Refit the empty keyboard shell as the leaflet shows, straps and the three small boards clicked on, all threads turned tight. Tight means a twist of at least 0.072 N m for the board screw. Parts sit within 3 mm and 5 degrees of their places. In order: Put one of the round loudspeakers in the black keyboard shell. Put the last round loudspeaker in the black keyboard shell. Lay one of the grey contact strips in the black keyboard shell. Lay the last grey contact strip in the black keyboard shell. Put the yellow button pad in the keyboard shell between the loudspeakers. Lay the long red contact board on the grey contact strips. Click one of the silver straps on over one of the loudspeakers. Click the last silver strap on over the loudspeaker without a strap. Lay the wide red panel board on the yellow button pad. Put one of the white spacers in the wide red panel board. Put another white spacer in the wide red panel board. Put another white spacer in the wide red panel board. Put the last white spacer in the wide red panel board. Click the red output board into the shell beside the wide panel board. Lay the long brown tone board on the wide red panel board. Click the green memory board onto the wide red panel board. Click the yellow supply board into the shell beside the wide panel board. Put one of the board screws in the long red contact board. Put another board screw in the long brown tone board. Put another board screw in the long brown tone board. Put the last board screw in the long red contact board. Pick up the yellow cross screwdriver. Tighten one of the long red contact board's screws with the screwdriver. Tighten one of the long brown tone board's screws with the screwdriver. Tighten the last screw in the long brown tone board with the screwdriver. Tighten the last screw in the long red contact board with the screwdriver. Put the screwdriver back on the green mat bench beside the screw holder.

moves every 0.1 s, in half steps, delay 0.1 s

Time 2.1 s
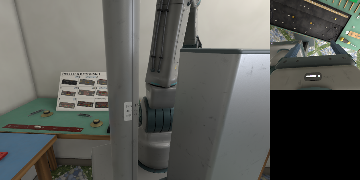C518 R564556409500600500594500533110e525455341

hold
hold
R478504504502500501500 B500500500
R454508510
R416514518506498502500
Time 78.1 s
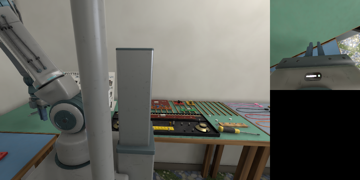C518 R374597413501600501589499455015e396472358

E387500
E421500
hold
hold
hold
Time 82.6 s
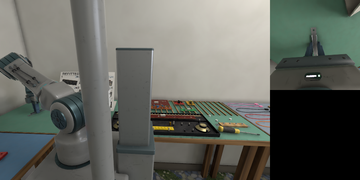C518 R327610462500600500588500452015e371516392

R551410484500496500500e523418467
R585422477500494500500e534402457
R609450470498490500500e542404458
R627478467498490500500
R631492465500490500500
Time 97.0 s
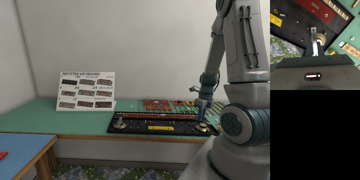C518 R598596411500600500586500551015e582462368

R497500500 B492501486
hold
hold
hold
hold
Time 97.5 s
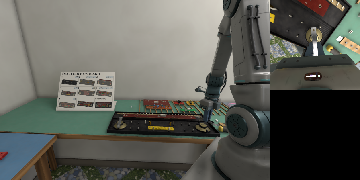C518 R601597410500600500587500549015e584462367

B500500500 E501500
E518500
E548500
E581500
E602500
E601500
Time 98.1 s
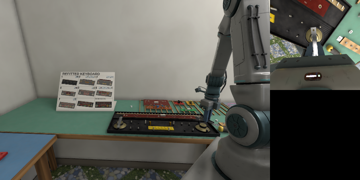C518 R601597410500600500587500549015e584462367

E578500
hold
hold
hold
hold
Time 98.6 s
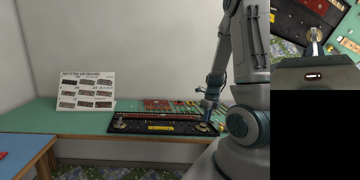C518 R601597410500600500587500549015e584462367

hold
hold
hold
R496500501500514500500
R494500502500532500500
R489502504500558500500
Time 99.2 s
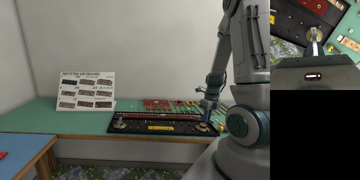C518 R601597410500600500591500541015e583462367

R485506505500574500500
R487514506500566500500
R491520505500546500500
R496514501501524502500
hold
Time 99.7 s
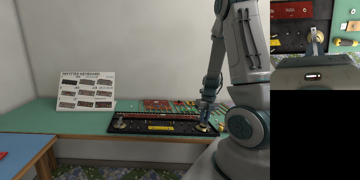C518 R598600411500600500600500495015e579464371

R500500500500502500500
hold
hold
hold
R503508503502500499500
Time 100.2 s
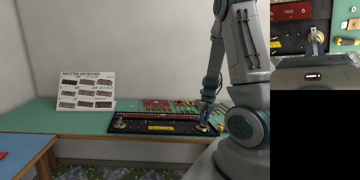C518 R598600411500600500600500494015e579464371

R506518506
R506526505
R503528503
R500530500
R500528500
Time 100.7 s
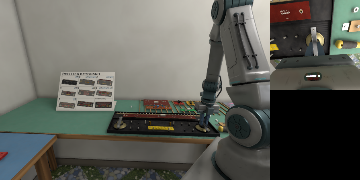C518 R599604412501600501600499494015e580466376

R500530500
hold
hold
R500522500
R500512500
R500504500
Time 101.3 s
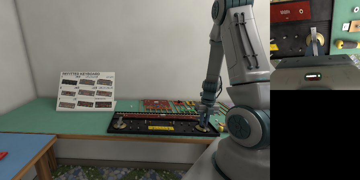C518 R599604412501600501600499494015e580466376

R500496500
R500494500
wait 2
R500496500
R500498500500502500510
R500498500500502500507
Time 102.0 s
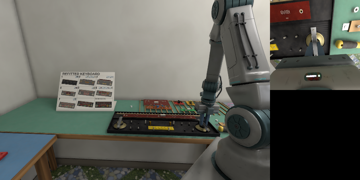C518 R599604412501600501600499494015e580466376

hold
hold
hold
hold
R500480500
R496460508
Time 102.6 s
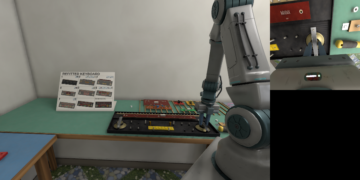C518 R599603412501600501600499493022e580465374

R476446537
R455450571
R440464596
R435482606498500501522
R432494611e451540557
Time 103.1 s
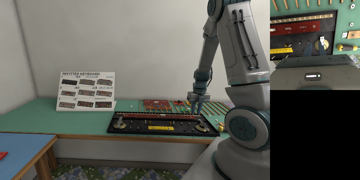C518 R588593430501600501600499493022e572466374

R429498614
R429498614500498500500
R431498614
R433500613
R430500612
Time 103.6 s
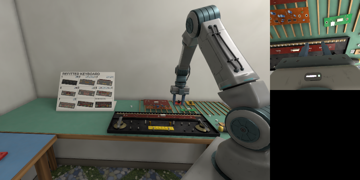C518 R571593459501600500600499494044e561479389

R430498612
R431498614
R433500613
R434506611
R438522603
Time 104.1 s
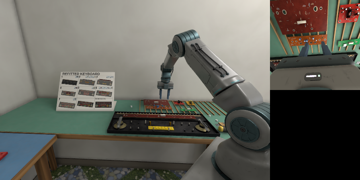C518 R554593487500600500600500494044e555499405

R447538592
R465548563
R481546533
R493528513
hold
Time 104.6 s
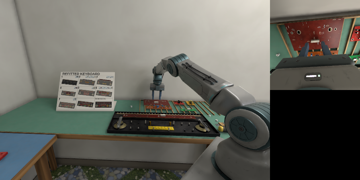C518 R546603501500600500600500494044e554521416

hold
hold
hold
R502512499
R504524499
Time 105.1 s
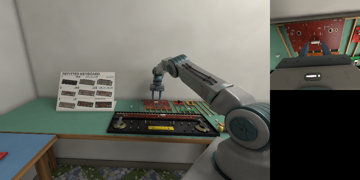C518 R546604501500600501600500494044e555521416

R504532499498500501500
R502530499
R500518500
R500506500
hold
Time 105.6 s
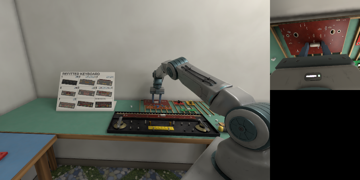C518 R547609501500600500600500494044e555524417

R500500500500500500460
R500500500500500500460
R500500500500500500460
R500500500500500500490
R500500500500500500490
R500500500500500500490
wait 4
R500478500
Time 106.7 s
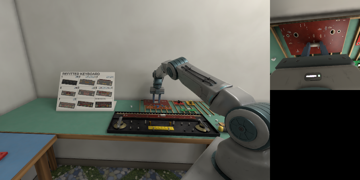C518 R547609501500600500600500494033e555524417

R500454494
R499426471
R495418443
R491434411e468380426
R491462385
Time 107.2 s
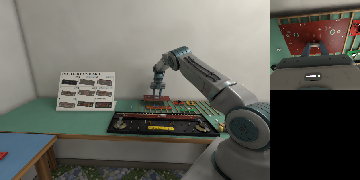C518 R546594491500600500600501494033e552505407

R490488369
R489496365
R489502363
R489502363
R489502365
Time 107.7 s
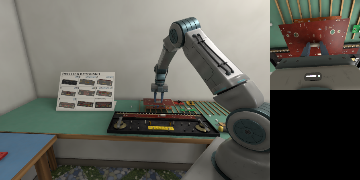C518 R543592457500600501600500494033e548481385

R489502365
R489502365
R490504367
R490514373
R491526385
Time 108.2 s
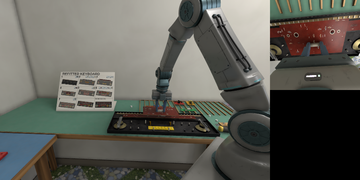C518 R540593424500600501600500494033e551468366

R493536418
R496538453
R498528482
hold
R500500500501500502500
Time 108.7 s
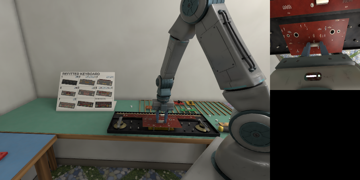C518 R539600412500600500600500494033e549468364

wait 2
R500498500
hold
R500500500
R503510501504500499500
R503518501508500498500
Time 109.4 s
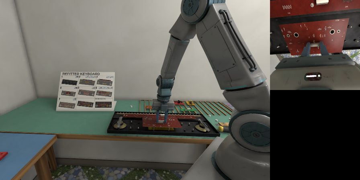C518 R539600412500600500600500494033e550468364

R503522501
R501522502
R500524500
R500526500
R500528500
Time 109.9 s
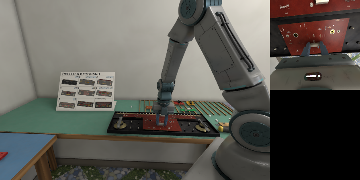C518 R539605412499600504600501494033e548469367

R499532503
R499536503
R499542503
hold
R500536500
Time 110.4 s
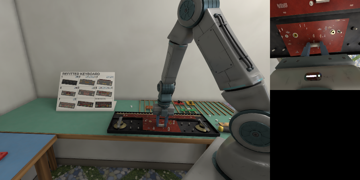C518 R539607412499600504600501495033e548471369

hold
hold
R500524500
R500514500
R500506500
R500498500499502496510
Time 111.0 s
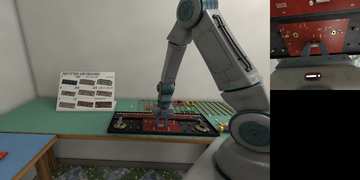C518 R539607412499600504600501495033e548471368

R500496500499502496507
hold
hold
hold
hold
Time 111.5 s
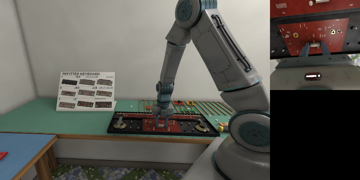C518 R539607413501600504600499494040e547471368

R500482500
R494464500500498500500
R463456508498486501500
R426466517496474501460
R401486525494466500500
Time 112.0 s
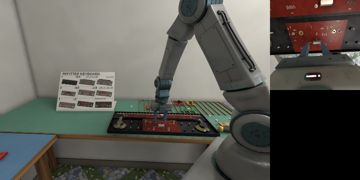C518 R532600414500600503600500502032e547469363

R400508523496466499500
R430526518498476501500
R465536509498488501500
R492526502
hold
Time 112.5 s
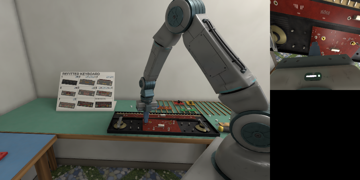C518 R517605418500600500598500520000e539475368

hold
hold
R501500502
R501504502
R501514502
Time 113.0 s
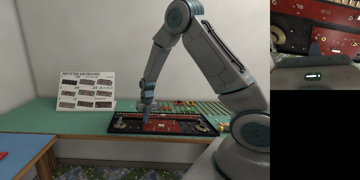C518 R518605418500600500598500520000e539475369

R501522502
R500522500
R498522501
R498528501
R498528501
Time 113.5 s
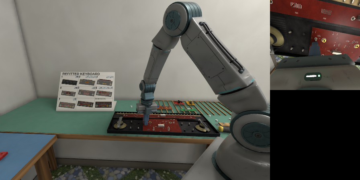C518 R518608418500600500598500520000e537477370

hold
hold
R500506500
R500492500
R500490500
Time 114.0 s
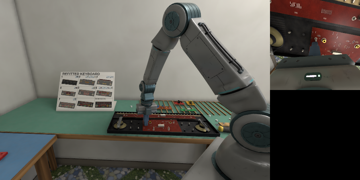C518 R518608418500600500598500520000e538477370

hold
hold
R498498501
hold
R500488500
R500470500e506486479
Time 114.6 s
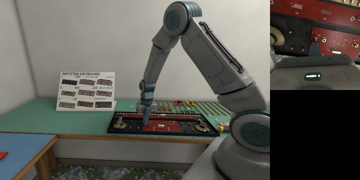C518 R518607418500600500598500520000e538476369

R495450518503496501500e510482478
R484440549504494501500
R473448586507490502525
R465466609507488502500
R460484621509488501500
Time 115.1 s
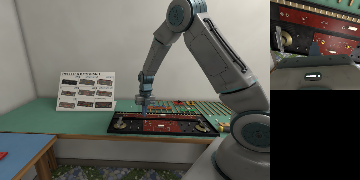C518 R514595430499600503597500525015e539476370

R459494624509486501500
R457498624509486503500
R460498626509486503500
R460502626509486503500
R459506622509486503500
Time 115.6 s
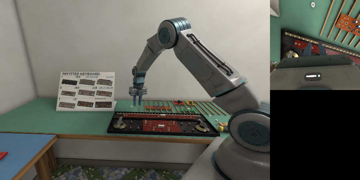C518 R504594461497599510593500536025e534492387

R461520615510488505500
R465540601508490506500
R473554575508492504500
R485556545
R491540518503498501500
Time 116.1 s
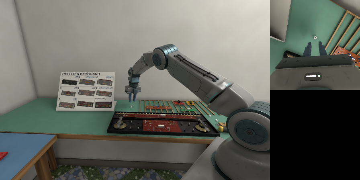C518 R496603486493599515590500544025e533513401

R497520503
R498506501
hold
R500500500
R500502500
R502510499
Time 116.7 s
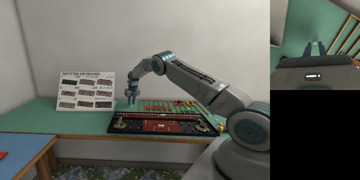C518 R495606487492598515589500545025e533515402

R501522497
R502530499
R500528500
R500516500
R500504500
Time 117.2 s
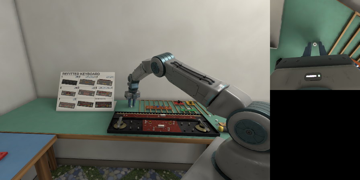C518 R495612487492599515589500545025e532518403

hold
R500500500500500500475
hold
hold
hold
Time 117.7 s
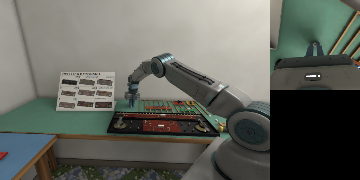C518 R495612487492598515589500545011e532518403

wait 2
R500476500
R502450493500498500500
R513422469500494500500
R525416438500488500500
R535432405500482500500
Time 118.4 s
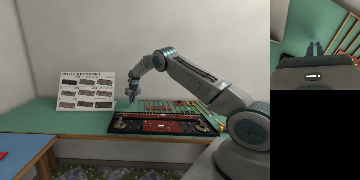C518 R497599481491598516588500548011e535504397

R543460382499478498500
R549486369497476499500e533396425
R550498367497474499500
R550504367500474500500
R549506367500474500500
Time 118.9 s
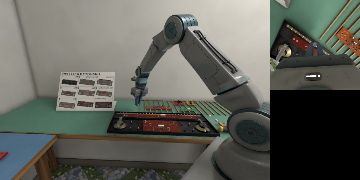C518 R509594450488598514576500565011e544479379

R547512370497476499500
R545524381497478499500
R532536415497484499500
R520540450498490501500
R508528479
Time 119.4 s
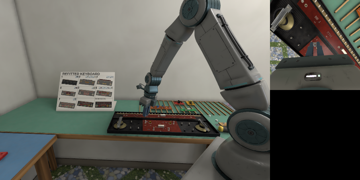C518 R518600424486598511564500577011e552470372

R504512492500498500500
hold
hold
R499500503
hold
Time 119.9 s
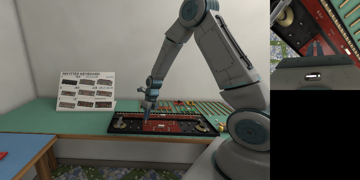C518 R518601423486598511563500578011e552471372

hold
R498508501499500498500
R498516501
R498524501
R500524500
R500524500
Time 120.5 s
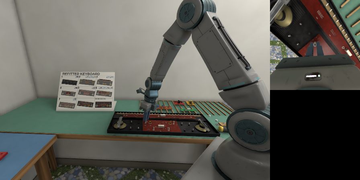C518 R518605423487599511563500578011e550473375

R498522501
R500516500
hold
hold
R500502500497500499510
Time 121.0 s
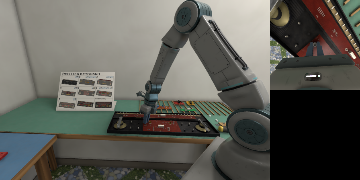C518 R518608423487599511563500578011e549474377

R500502500499500498508
R498502501500500500500
hold
hold
hold
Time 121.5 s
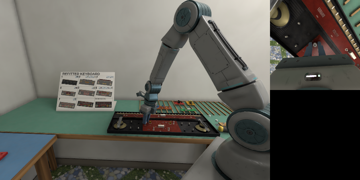C518 R518608423487599510563500577019e549475377

hold
R500478500
R506454500
R532430502499502498500
R566426504
R600442511497504497500
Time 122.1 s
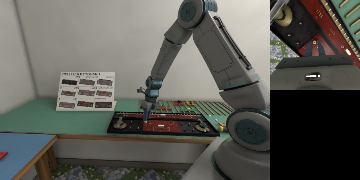C518 R521599424488599510564500577019e555468370

R624468514497506497506
R634490514496506495500
R637498516496506495500
R639500515496504495500
R639502515496506495500
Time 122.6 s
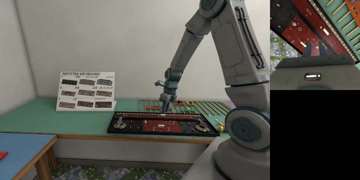C518 R553592427491599508567500574025e570464369

R638502513496506495500
R638500513496506495500
R638500513494506495500
R639500515496506495500
R639500515496506495500
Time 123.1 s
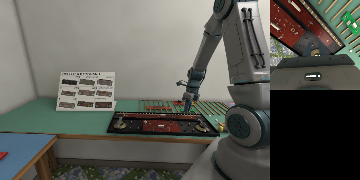C518 R587592430495600504571501571025e583464373

R636500514496506495500
R636506514496506495500
R630514514496504495500
R617536512496504495500
R597554509496504495500
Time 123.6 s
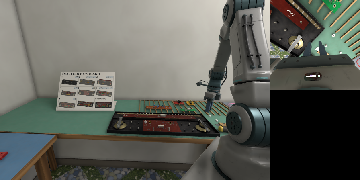C518 R621594433498600501574500568025e595470381

R563564507
R531556505
R507534502
R500512500
hold
